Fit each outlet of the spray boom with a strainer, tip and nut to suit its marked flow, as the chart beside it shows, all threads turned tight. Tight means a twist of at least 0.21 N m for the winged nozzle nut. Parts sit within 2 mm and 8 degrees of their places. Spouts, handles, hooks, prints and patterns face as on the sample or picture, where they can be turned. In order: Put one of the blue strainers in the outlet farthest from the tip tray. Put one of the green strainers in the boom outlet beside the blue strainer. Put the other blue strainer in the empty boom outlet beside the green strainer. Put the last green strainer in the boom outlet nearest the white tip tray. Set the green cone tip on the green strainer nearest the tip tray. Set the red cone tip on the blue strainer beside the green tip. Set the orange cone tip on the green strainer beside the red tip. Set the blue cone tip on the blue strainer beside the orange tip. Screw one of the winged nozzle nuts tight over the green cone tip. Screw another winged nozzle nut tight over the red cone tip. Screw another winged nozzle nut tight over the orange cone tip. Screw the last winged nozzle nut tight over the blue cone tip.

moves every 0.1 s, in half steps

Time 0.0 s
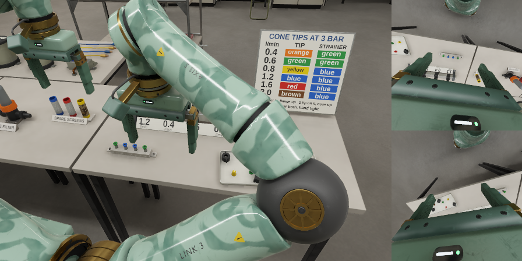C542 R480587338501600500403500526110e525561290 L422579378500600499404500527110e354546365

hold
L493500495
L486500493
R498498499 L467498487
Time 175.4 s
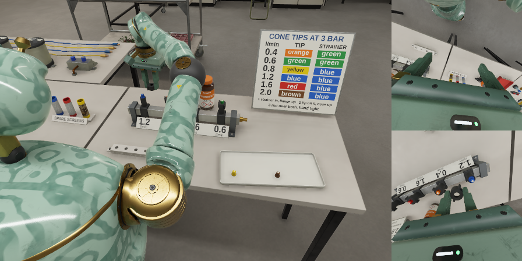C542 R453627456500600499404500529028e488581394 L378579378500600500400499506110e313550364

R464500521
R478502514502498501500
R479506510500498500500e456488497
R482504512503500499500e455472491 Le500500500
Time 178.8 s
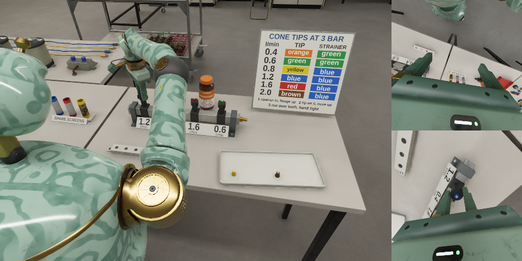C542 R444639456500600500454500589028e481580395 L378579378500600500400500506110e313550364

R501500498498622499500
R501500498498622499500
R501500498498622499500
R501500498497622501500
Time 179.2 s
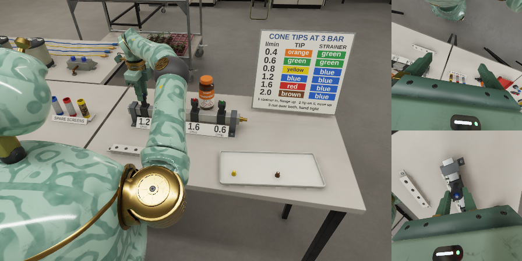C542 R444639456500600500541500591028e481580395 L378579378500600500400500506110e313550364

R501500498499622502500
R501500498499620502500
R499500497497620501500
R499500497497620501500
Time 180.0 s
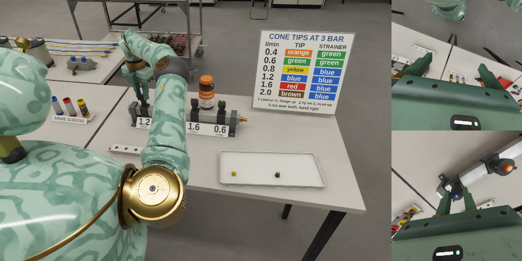C542 R443640456501600500581500441028e481580395 L378579378500600500400500506110e313550364

R498500499497622501500
R500500500499622502500
R500500500500620500500
R501500498498620499500
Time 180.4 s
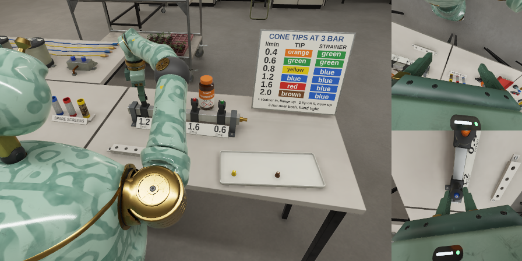C542 R443640456500600500505500400028e481581395 L378579378500600500400500506110e313550364

R500500500497620501500
R500500500497622501500
R500500500499622502500
R500500500499616502500
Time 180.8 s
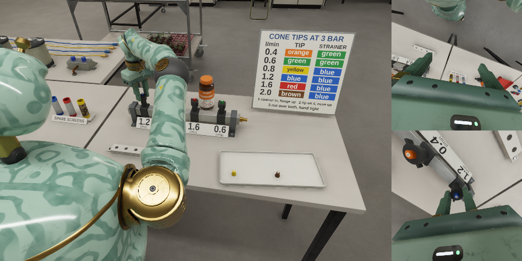C542 R443640457500600500426501433028e481581395 L378579378500600500400500506110e313550364

R500500500499590502500
R500500500499560502500
R500500500499532502500
hold
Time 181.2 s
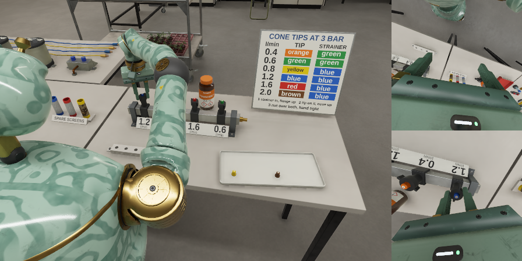C542 R443640457501600500403501475028e481581395 L378579378500600500400500506110e313550364

hold
R500500500500498500519
R500500500500490500500
R500500500499462502500
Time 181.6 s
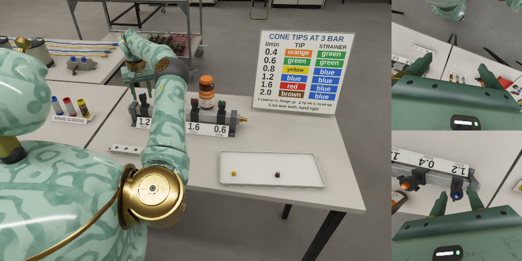C542 R443640457501600500404501473047e481581395 L378579378500600500400500506110e313550364

R499498497499430502500
R499498497500404500500
R501498498503388499500
R501498498502380501500
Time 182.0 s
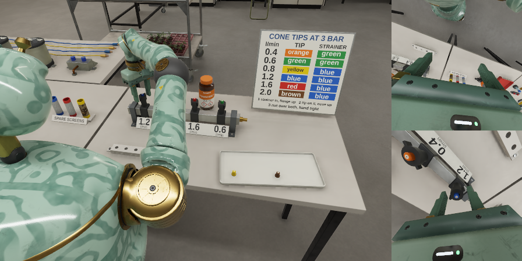C542 R443640457500600500439500421047e481581395 L378579378500600500400500506110e313550364

R501498498500378500500
R498500499500378500500
R498500499503380499500
R501498498502380501500
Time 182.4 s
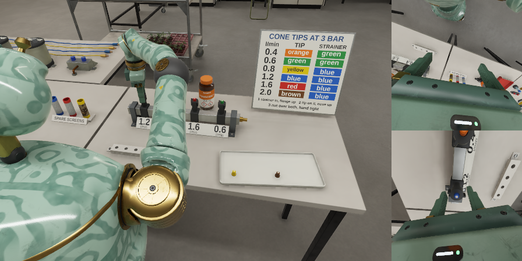C542 R443640456500600500524500403047e481581395 L378579378500600500400500506110e313550364

R503498499500378500500
R501500498500378500500
R498500499503378499500
R498498499502380501500
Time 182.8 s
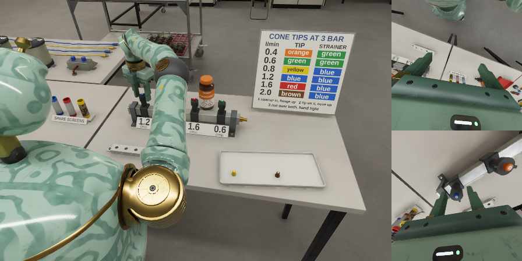C542 R444640456500600500591500458047e481581395 L378579378500600500400500506110e313550364

R501498498502378501500
R501498498500378500500
R500498500501378498500
R498500499502380501500
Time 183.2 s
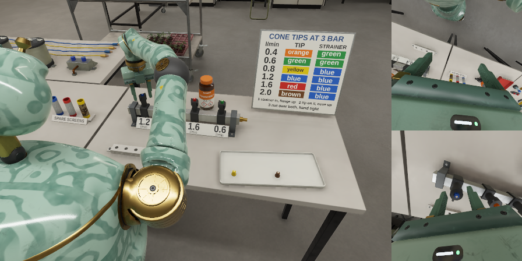C542 R444640456501600500589500545047e481581395 L378579378500600500400500506110e313550364

R500500500502380501500
R501498498500378500500
R501498498500378500500
R500498500502378501500
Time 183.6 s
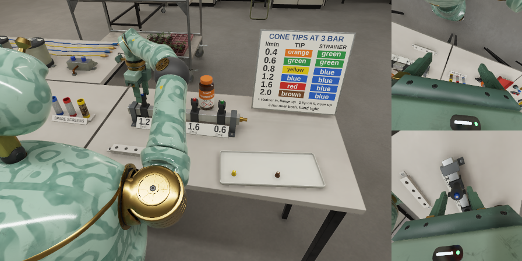C542 R444640456500600500522500598047e481581395 L378579378500600500400500506110e313550364

R500500500502378501500
R501500498500380500500
R499500497500380500500
R498498499502378501500
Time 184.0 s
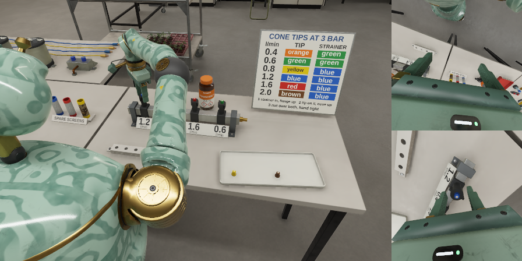C542 R444640456500600500438500578047e481581395 L378579378500600500400500506110e313550364

R500498500502382501500
R501498498501402498500
R501500498501426498476
R500498500500456500500
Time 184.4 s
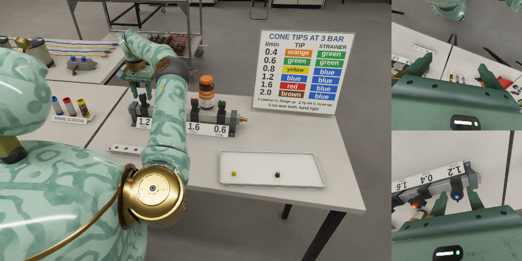C542 R444640456500600500401500517045e481581395 L378579378500600500400500506110e313550364

R500498500500478500500
R501498498500492500500
hold
hold
hold
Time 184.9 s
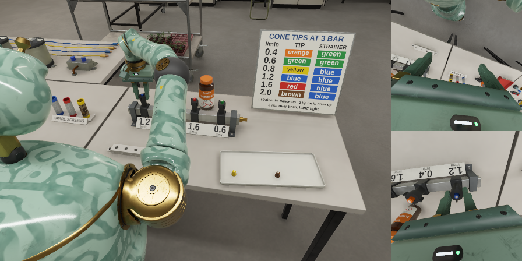C542 R443640456500600500400500507028e481581395 L378579378500600500400500506110e313550364

hold
hold
R501498498500538500500
R501500498500576500500
R501500498500602500500
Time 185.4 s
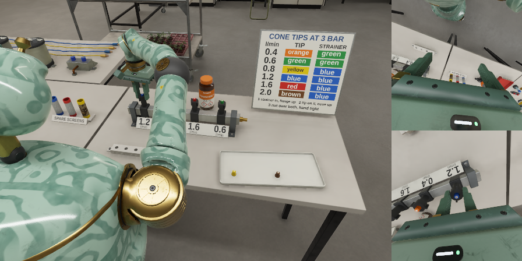C542 R443640456500600500409500542028e481581395 L378579378500600500400500506110e313550364

R501500498500614500500
R501500498500618500500
R501500498499622502500
R501500498499622502500
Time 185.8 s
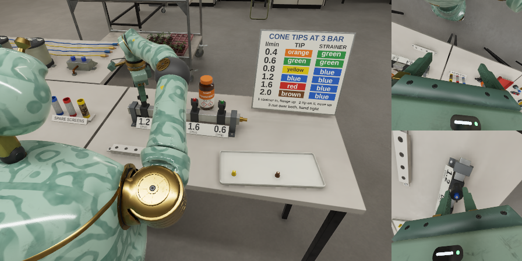C542 R443640456500600500475500597028e481581395 L378579378500600500400500506110e313550364

R501500498498622499500e495494497
R501500498498622499500
R501500498497622501500
R501500498497620501500
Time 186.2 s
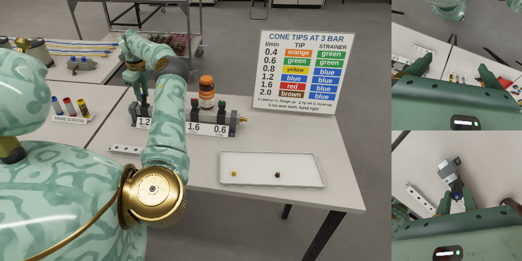C542 R444640456500600500559500580028e481580395 L378579378500600500400500506110e313550364

R501500498499622502500
R501500498499622502500
R501500498497622501500
R501500498497620501500
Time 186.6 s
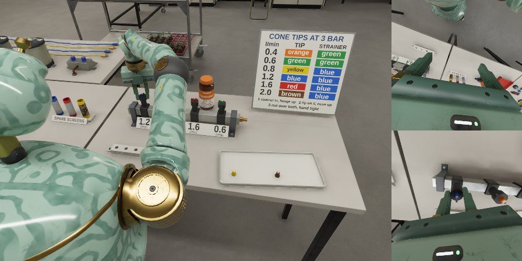C542 R443640456500600500600500504028e481581395 L378579378500600500400500506110e313550364

R501498498499620502500
R501500498500622500500
R501500498500622500500
R501500498500620500500
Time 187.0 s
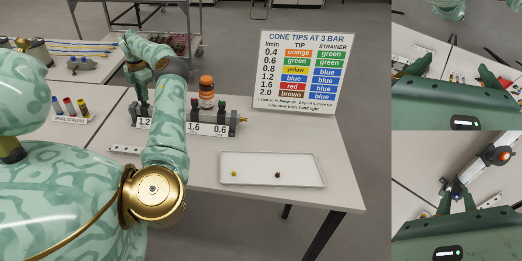C542 R443640456500600500566500425028e481581395 L378579378500600500400500506110e313550364

R501500498497622501500
R501500498497622501500
R501500498500622500500
R501500498498622499500
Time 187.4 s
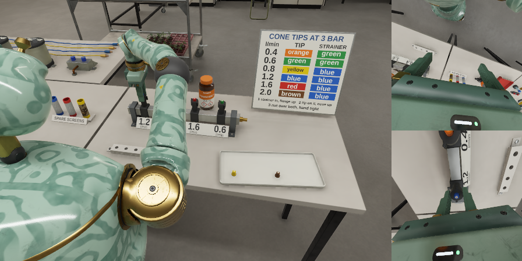C542 R443640456500600501483501401028e481581395 L378579378500600500400500506110e313550364

R501500498497622501500
R501500498499622502500
R501500498499618502500
R501500498497602501500
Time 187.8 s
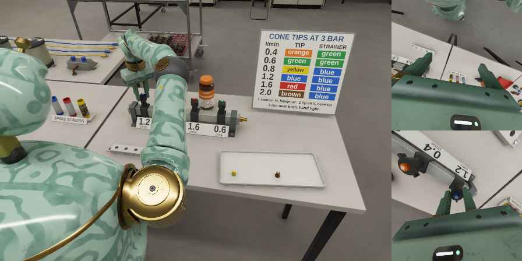C542 R443640456501600500414501449028e481581395 L378579378500600500400500506110e313550364

R501498498499580502500
R501498498499546502500
hold
hold
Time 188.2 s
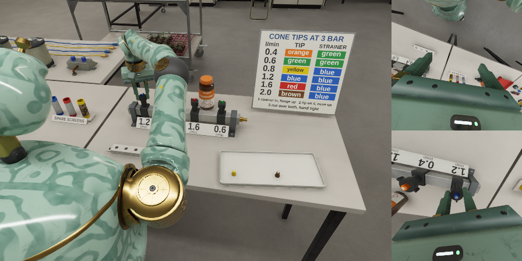C542 R443640456501600500403501476028e481581395 L378579378500600500400500506110e313550364

hold
R501498498500496500519
R501498498500488500500
R501498498499462502500
R498500499501432503500
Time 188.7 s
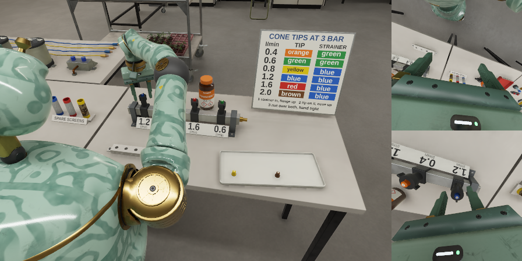C542 R444640456501600500407500464047e481581395 L378579378500600500400500506110e313550364

R498500499502404501500
R498498499501388498500
R501498498501380498500
R501500498500378500500
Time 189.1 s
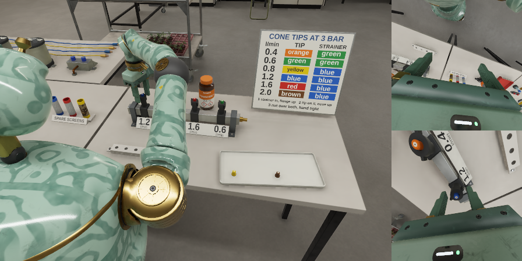C542 R444640456501600500459500409047e481581395 L378579378500600500400500506110e313550364

R500500500500378500500
R498498499502380501500
R501498498502380501500
R501498498502380501500
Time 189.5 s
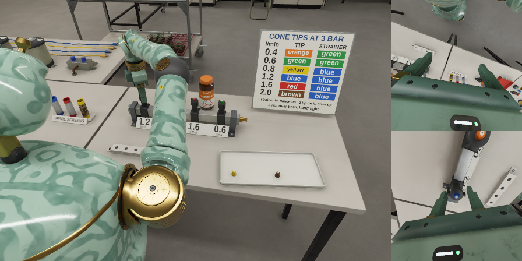C542 R443640456500600500535500406047e481581395 L378579378500600500400500506110e313550364

R500500500501378498500
R498500499501378498500
R498498499500378500500
R501498498502380501500
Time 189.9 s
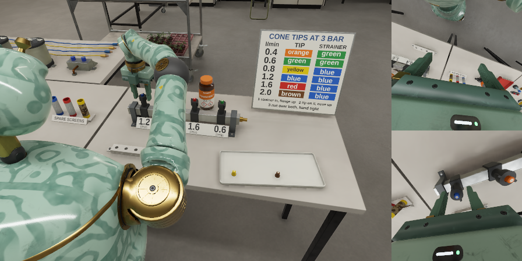C542 R443640456501600500598499480047e481581395 L378579378500600500400500506110e313550364

R501498498502380501500
R500498500500380500500
R500500500500378500500
R500500500502378501500
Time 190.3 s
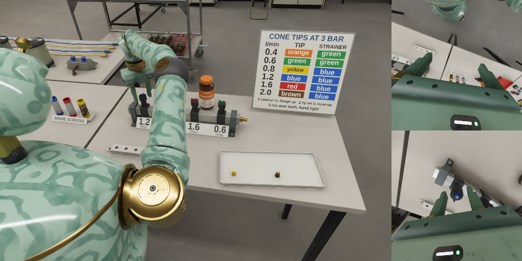C542 R443640456500600500577500563047e481581395 L378579378500600500400500506110e313550364

R501498498502378501500
R501498498500380500500
R500500500500380500500
R498500499502378501500
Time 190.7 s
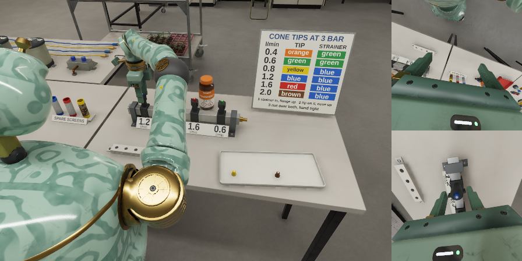C542 R444640456500600499499501600047e481581395 L378579378500600500400500506110e313550364

R499498497502378501500
R501498498503380499500
R500498500501380498500
R500498500500382500500
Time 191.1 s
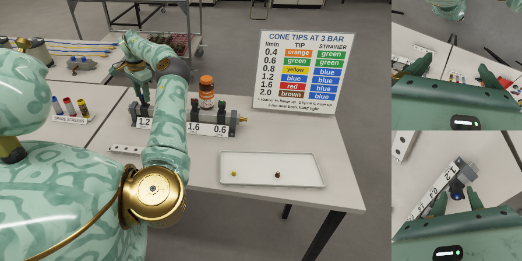C542 R444640456500600500421500562047e481581395 L378579378500600500400500506110e313550364

R501500498500402500500
R501500498500428500474
R501498498500456500500
R498498499500478500500
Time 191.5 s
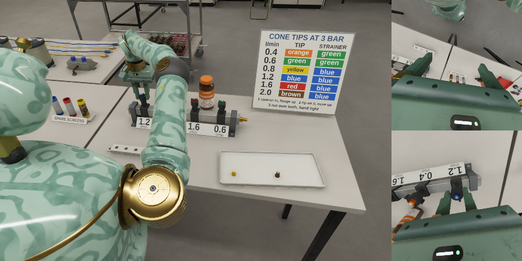C542 R443640456500600500401500510028e481581395 L378579378500600500400500506110e313550364

R501500498500492500500
hold
R501500498500500500491
hold
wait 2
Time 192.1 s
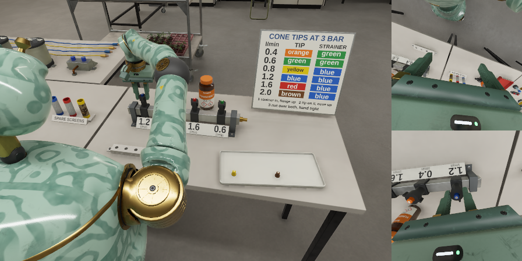C542 R443640456500600500400500507028e481581395 L378579378500600500400500506110e313550364

R501500498500536500500
R501500498500576500500
R501500498500602500500
R501500498498614499500
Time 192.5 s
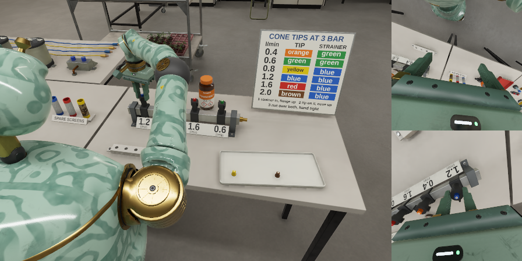C542 R443640456500600500413500550028e481581395 L378579378500600500400500506110e313550364

R501500498498622499500
R501500498498622499500
R501500498498622499500
R501500498498622499500
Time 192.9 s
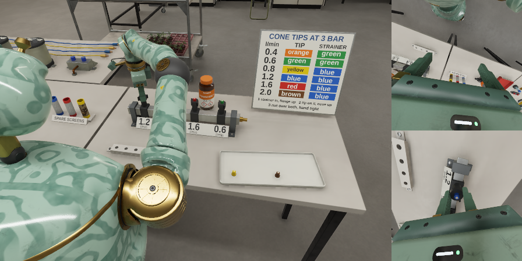C542 R443640456500600500484500599028e481581395 L378579378500600500400500506110e313550364

R501500498497622501500
R501500498497622501500e494494498
R501500498497622501500
R501500498498622499500
